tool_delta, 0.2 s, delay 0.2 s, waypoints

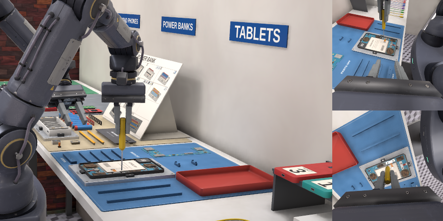R -101 313 1413, 1 100 0, -99 1 -12, 15. L -249 329 1574, 44 63 -64, -82 0 -57, 40. Base. Camera 1301, 1 18 98, 100 -4 0

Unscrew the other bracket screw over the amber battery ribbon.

R500500500500500610485 L500500500499500501500 B500500500
